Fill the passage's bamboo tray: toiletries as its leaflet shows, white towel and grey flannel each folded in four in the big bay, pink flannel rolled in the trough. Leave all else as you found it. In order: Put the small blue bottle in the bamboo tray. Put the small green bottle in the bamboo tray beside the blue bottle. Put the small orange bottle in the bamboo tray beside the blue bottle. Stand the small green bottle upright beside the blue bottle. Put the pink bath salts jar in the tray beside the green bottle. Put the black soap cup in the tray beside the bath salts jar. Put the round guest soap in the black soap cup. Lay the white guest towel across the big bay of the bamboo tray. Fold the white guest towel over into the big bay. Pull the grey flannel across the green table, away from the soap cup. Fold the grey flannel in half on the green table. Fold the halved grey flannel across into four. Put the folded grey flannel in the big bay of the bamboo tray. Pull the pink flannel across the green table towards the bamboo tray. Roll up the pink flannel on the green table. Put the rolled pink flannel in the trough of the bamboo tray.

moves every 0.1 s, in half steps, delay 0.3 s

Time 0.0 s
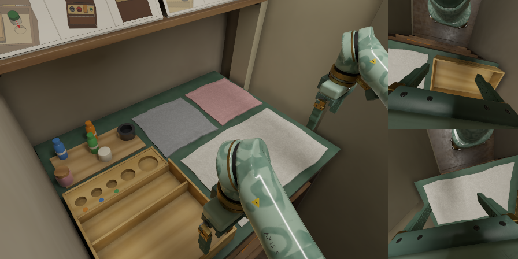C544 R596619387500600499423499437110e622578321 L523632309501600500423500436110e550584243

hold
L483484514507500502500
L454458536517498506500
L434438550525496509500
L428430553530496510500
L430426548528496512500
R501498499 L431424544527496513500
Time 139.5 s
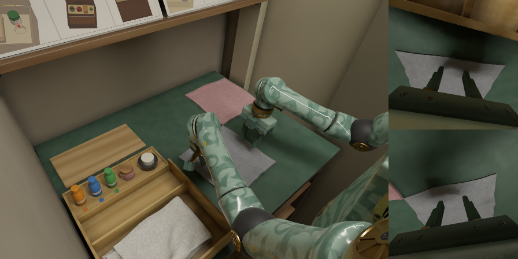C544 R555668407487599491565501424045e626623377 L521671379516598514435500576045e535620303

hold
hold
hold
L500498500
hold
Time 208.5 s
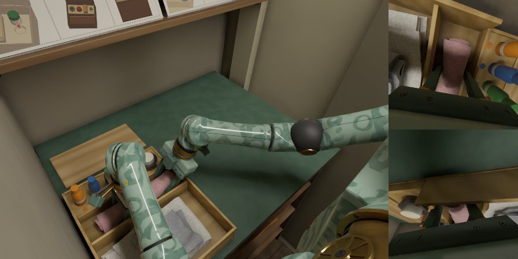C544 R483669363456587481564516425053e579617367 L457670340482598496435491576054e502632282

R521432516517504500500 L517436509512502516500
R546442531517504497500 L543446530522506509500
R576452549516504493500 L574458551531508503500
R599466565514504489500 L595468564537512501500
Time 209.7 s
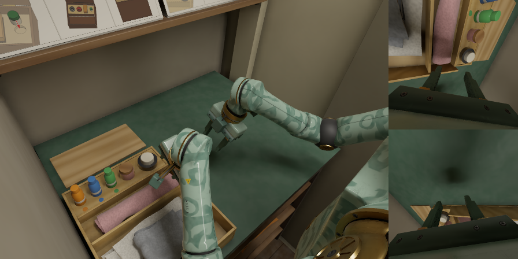C544 R522648390467594509561528426053e606629384 L492647365474583549447445565054e516640279

R599498582507504487500 L582502568476492495500
R564498552 L552500542483496497500
L518498513
R501498499
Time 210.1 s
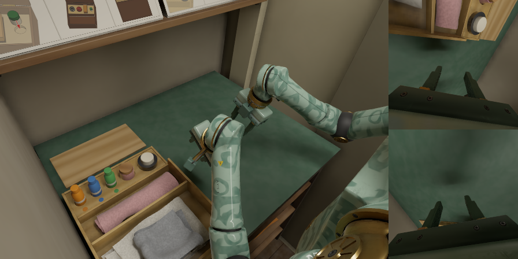C544 R545647408474595515561528426053e622629393 L512645380478583550445446565054e528640293

L497500497501500499500
hold
hold
L501498499
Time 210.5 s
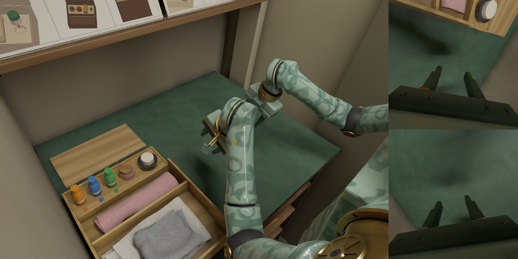C544 R553647414478596517562528426053e629627396 L518645385478587544444452567054e534637302

hold
hold
hold
hold
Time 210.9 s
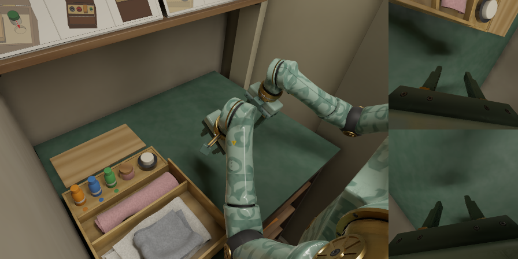C544 R553647414478596517562527426053e629627396 L518645385479587544443452567054e534637302

hold
hold
hold
hold
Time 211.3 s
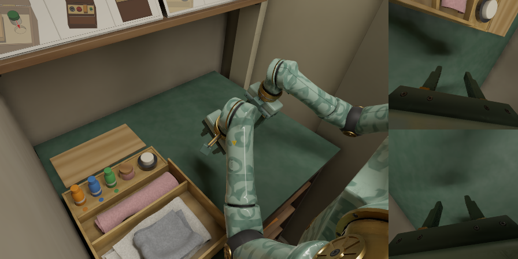C544 R553647414478596517562527426053e629627396 L518645385479587544443452567054e534637302

hold
hold
hold
hold
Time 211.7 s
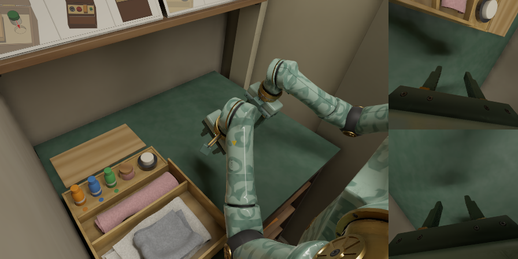C544 R553647414478596517562527426053e629627396 L518645385479587544443452567054e534637302

done
